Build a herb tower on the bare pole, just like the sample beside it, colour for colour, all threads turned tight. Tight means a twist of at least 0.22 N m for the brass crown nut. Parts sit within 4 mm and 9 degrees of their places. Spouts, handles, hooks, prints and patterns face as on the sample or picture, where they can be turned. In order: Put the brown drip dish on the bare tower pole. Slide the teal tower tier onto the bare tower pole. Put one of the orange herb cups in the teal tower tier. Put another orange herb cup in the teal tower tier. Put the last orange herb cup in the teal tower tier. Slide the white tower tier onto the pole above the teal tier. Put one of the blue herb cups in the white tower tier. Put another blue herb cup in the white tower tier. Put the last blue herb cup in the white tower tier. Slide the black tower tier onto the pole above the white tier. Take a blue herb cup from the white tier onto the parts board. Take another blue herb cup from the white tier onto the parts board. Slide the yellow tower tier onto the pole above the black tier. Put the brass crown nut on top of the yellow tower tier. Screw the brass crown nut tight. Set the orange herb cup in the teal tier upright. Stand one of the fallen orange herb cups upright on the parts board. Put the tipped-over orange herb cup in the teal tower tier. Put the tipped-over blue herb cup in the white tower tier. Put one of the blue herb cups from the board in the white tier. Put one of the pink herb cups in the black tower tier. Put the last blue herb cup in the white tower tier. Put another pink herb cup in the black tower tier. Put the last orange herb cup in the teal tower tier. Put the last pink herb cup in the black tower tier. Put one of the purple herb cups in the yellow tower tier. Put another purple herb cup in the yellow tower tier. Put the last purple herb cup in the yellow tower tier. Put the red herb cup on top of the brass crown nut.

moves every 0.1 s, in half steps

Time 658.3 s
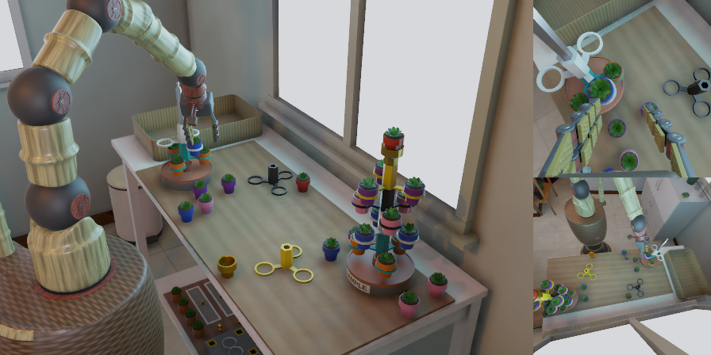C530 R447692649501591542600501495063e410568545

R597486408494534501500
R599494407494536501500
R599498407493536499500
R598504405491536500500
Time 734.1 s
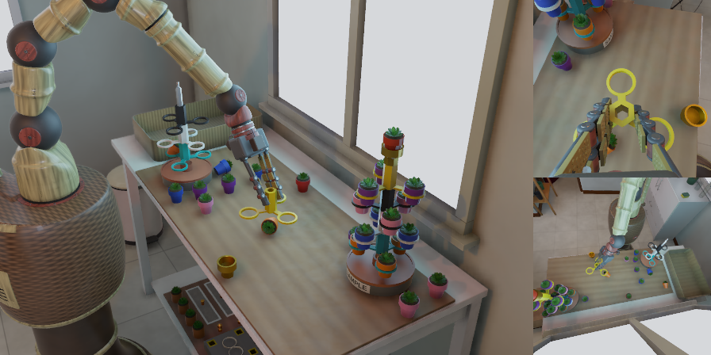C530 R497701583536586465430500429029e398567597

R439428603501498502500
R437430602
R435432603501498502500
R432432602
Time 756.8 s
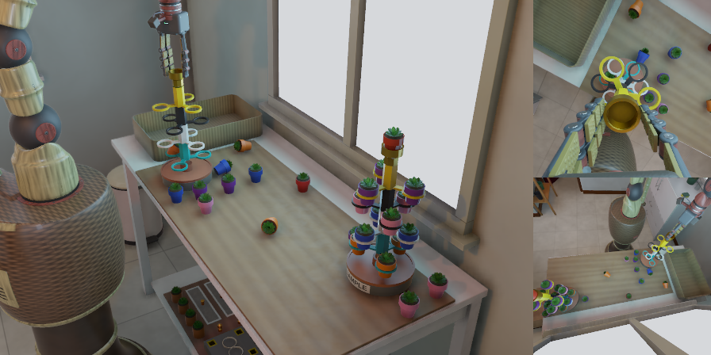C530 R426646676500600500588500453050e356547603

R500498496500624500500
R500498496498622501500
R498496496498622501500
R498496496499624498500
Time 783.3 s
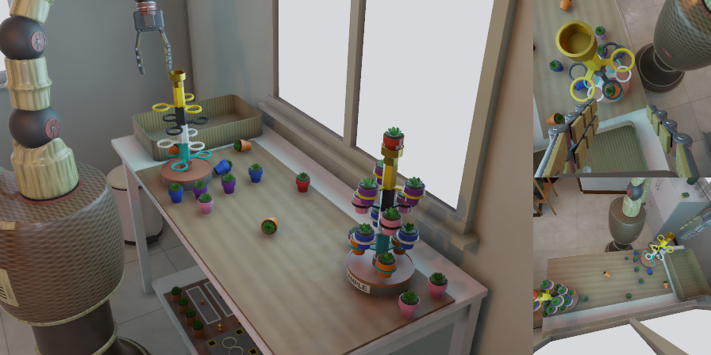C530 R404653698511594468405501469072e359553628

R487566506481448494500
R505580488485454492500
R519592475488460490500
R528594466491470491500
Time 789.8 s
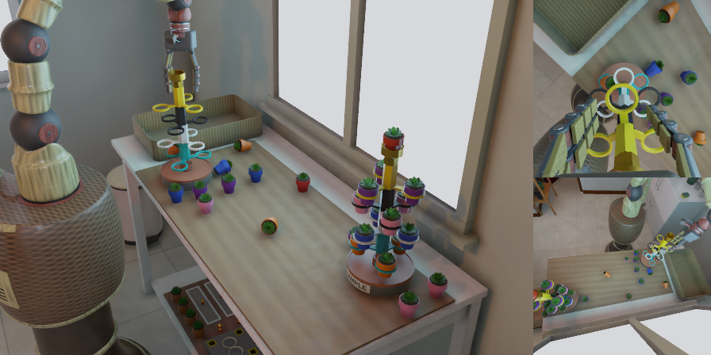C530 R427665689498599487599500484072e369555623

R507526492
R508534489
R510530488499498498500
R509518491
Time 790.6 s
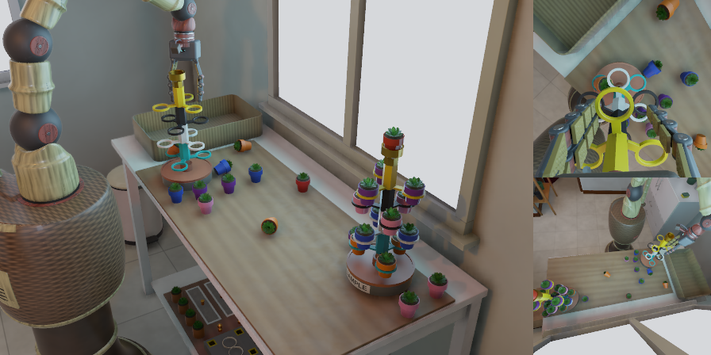C530 R430673688498599486599500485072e372557625

hold
hold
R497486499
R495474504500498500500
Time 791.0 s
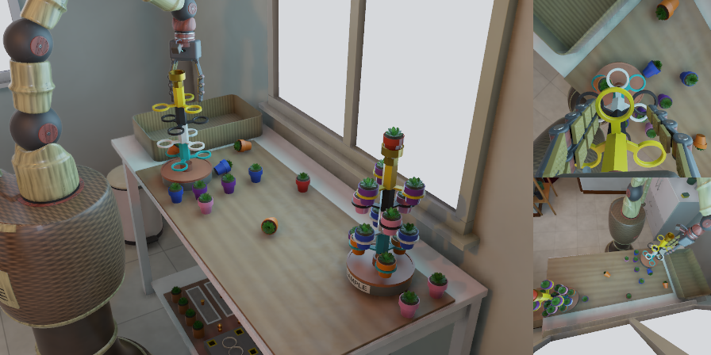C530 R430672688498599486599500485072e372557625

R492450515502494499500
R490430525504488498500
R489410532506478499500
R490400534509468500496
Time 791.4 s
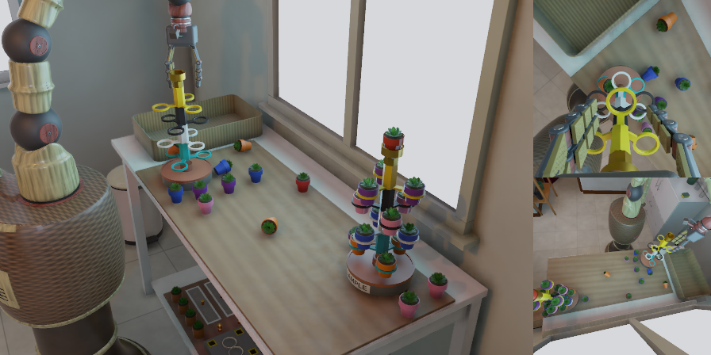C530 R428660693500599488600499493072e369554623

R494402514510466502500
R498412487510470502500
R499432453510474502500
R497446430510476502500
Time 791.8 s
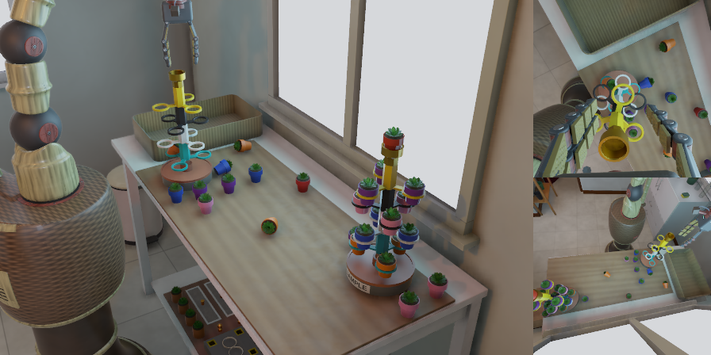C530 R427642692501600495599500515071e363550615

R493470419507478501500
R492490419505482502500
R493508441503488501500
R497512466501494502500
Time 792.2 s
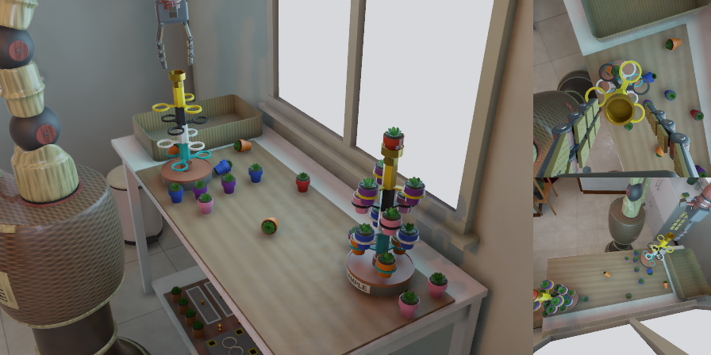C530 R426639677501600500596499528068e356548603

R498510487
hold
R498498496
hold
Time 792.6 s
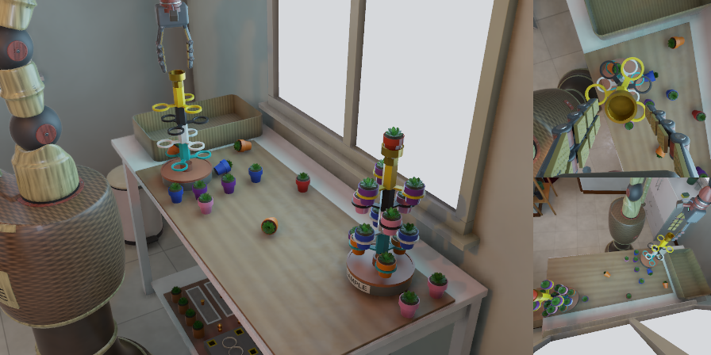C530 R426641676500600500596500529068e355548602

hold
hold
hold
R499498498
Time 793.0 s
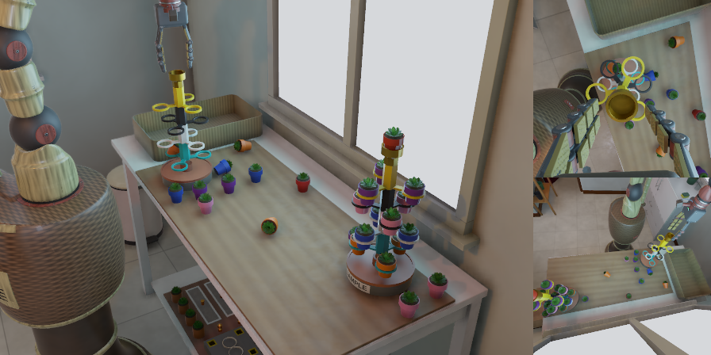C530 R426641675500600500596500529068e355547602

hold
hold
hold
R499512498500500500496
R499526498
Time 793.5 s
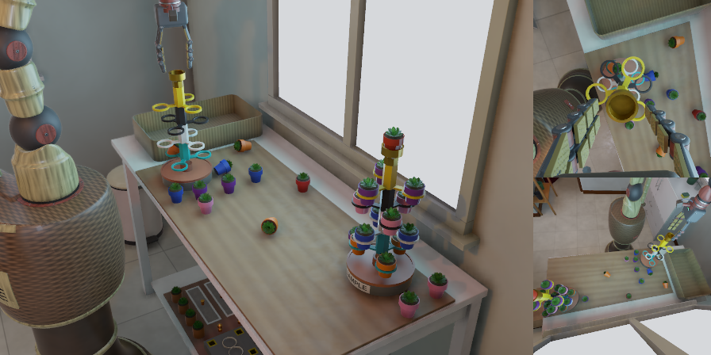C530 R426642675500600500596500529068e355548602

R499532498
R499522498
R499510498
hold
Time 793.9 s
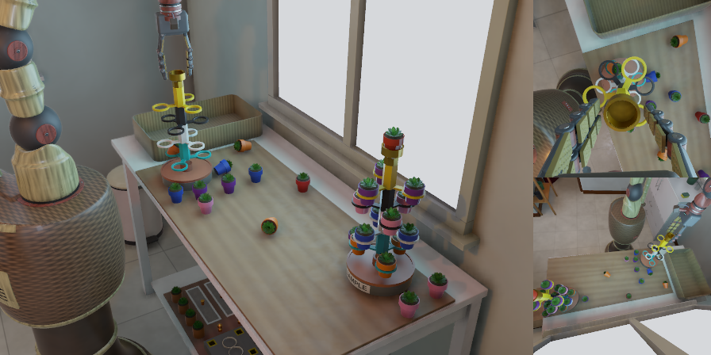C530 R426647676500600500596500529064e356548603

hold
R500498496500500500480
hold
hold
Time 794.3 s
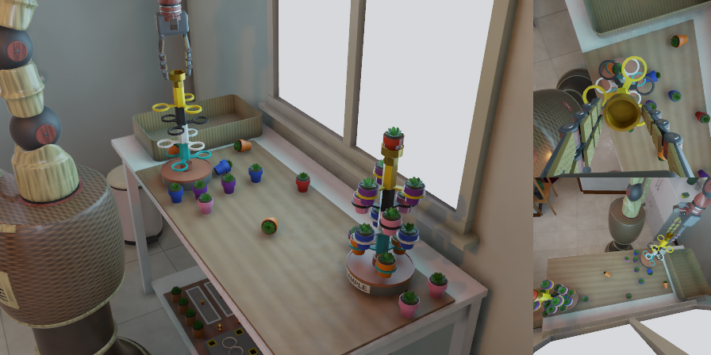C530 R426647675500600500596500529054e356548603

R499496498
hold
hold
R498496496502500499493
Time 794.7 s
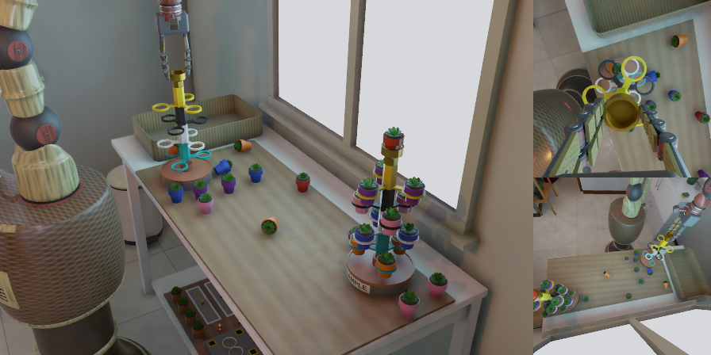C530 R426647676500600500596500529050e356548603

R498496496502500499504
hold
hold
hold
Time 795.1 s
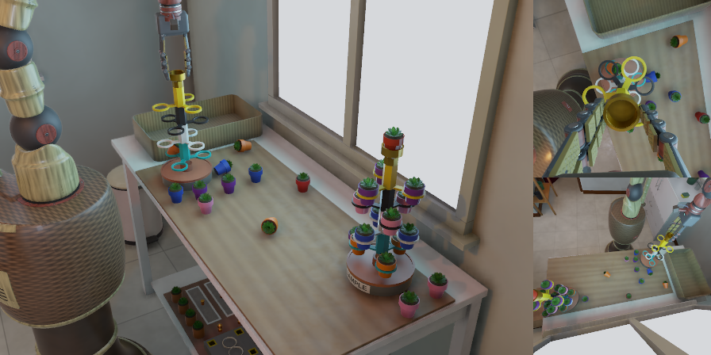C530 R426647676500600500596500529050e356548603

hold
hold
hold
R499496498500522500490
R499496498500546500500
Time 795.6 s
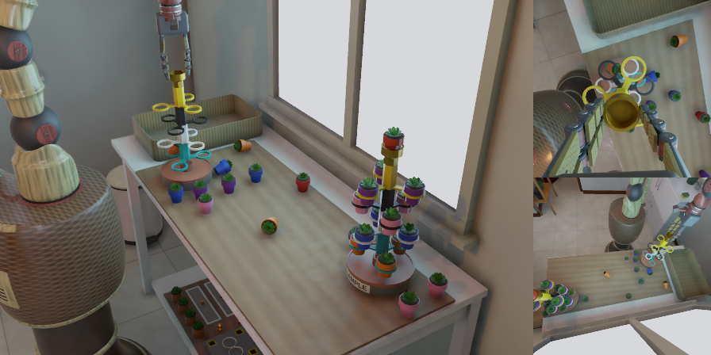C530 R426647676500600500597500524050e356548603

R497496499500576500500
R499496498499596498500
R499496498499608498500
R499496498499610498500
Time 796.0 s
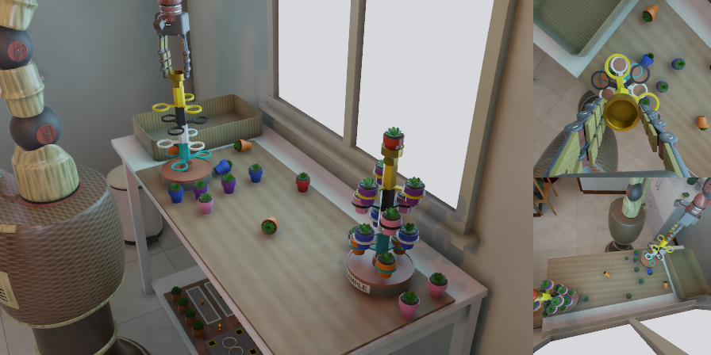C530 R426647675500600500593500463050e356548603

R499496498499610498500
R499498498499608498500
R499498498499610498500
R501498497499610498500
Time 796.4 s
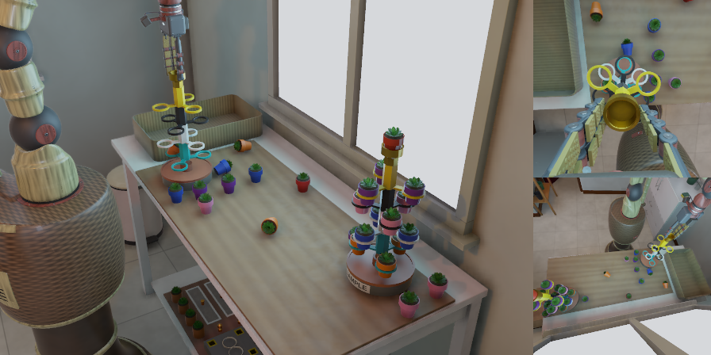C530 R425647676499600500541500409050e356548603

R501498497499610498500
R501498497499610498500
R501498497497610499500
R501498497497602499500
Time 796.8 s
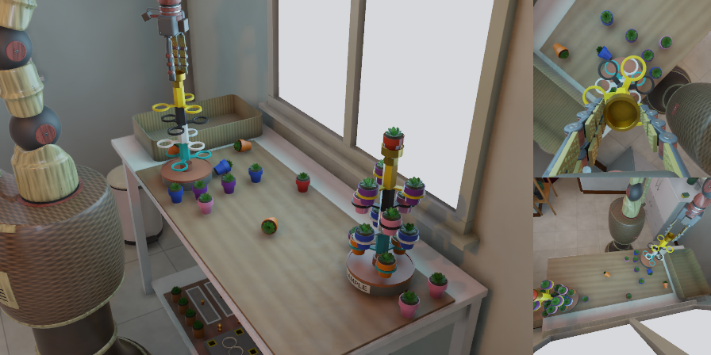C530 R425647676500600501465500406050e356548603

R501498497497566499500
R501498497498528501500
hold
hold
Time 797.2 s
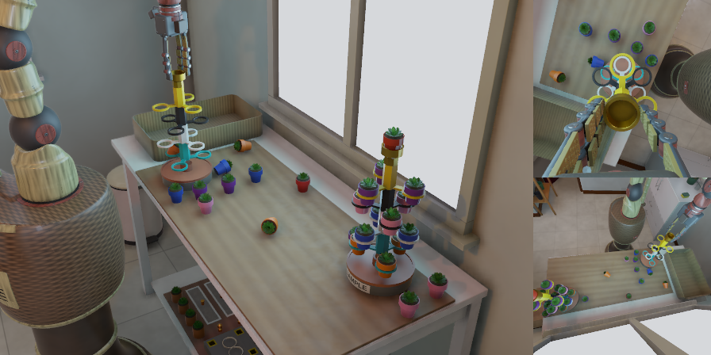C530 R425647676500600500440500420050e356548603

R502496495498502501518
hold
hold
hold
R501498497
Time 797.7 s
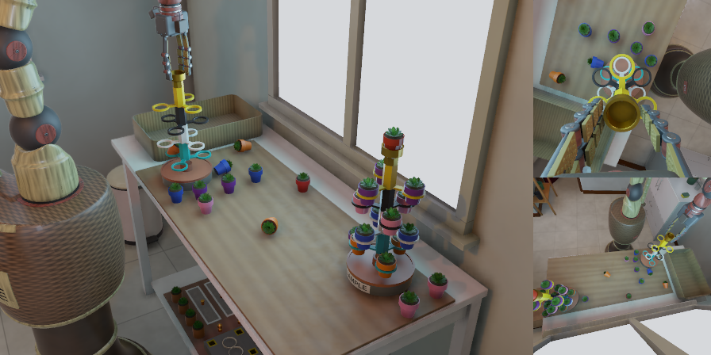C530 R426647676500600500439500420059e356548603

hold
hold
hold
hold
hold
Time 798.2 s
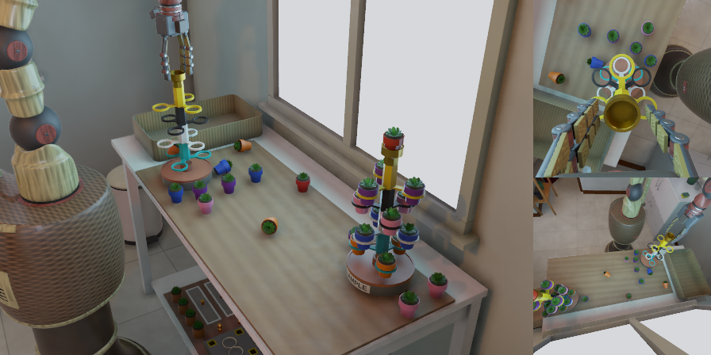C530 R426647676500600500439499421068e357548604

R496486500
R493472508502496499500
R491458527506486499500
R491454545509474500500
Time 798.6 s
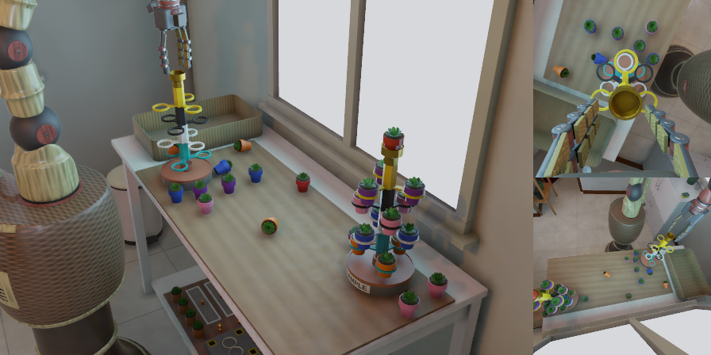C530 R424642679500600502444502417068e356548603

R494460565513460503500
R498476577515450504494
R500496582518446505500
R499512580519446506500
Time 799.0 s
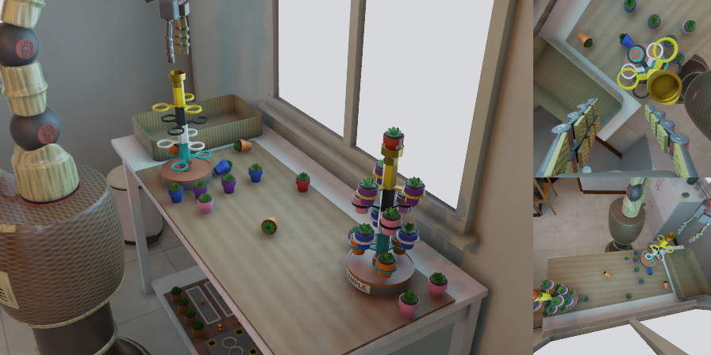C530 R424638695495599511476510403068e360549609

R499530574518446509500
R497546566518446509500
R496556551517446512500
R494560538516446514500
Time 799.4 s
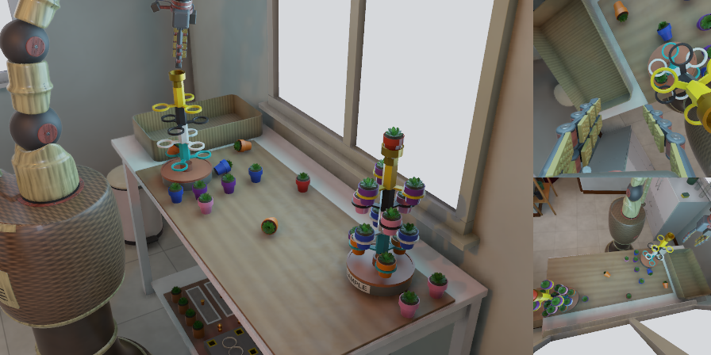C530 R423646708484597517508518402062e368553619

R494560529514446515500
R495560522512446516500
R494560519511446517500
R495560516508448516500
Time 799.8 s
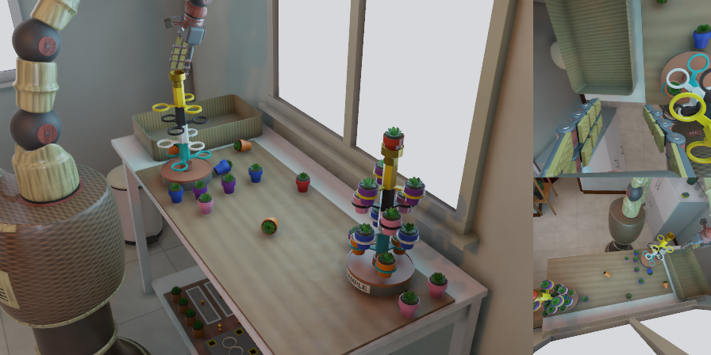C530 R422661714465592514545530416062e379560629

R494560514506448517500
R493558512504446518500
R493556508503446519500
R495554503500448518500
